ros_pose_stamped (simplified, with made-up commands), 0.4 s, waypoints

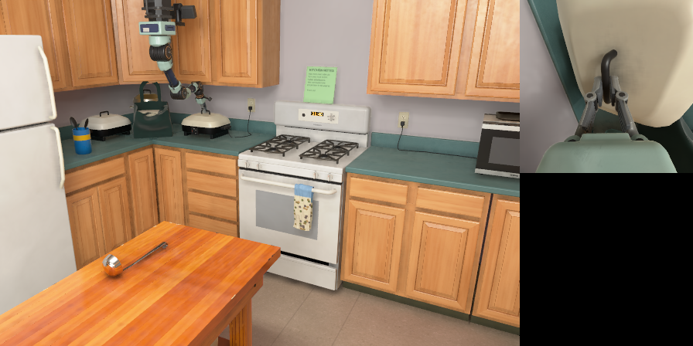R 611 104 1115, 44 0 -90, -90 0 -44, 11. Base. Camera -2192 -1902 1661, 84 45 -30, 47 -88 0
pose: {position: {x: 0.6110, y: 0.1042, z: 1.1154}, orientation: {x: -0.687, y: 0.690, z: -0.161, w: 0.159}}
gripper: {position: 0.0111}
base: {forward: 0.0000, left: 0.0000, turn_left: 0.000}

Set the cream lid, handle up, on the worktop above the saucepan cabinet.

pose: {position: {x: 0.6077, y: 0.1036, z: 1.1304}, orientation: {x: -0.687, y: 0.690, z: -0.161, w: 0.159}}
gripper: {position: 0.0001}
base: {forward: 0.0000, left: 0.0002, turn_left: 0.000}
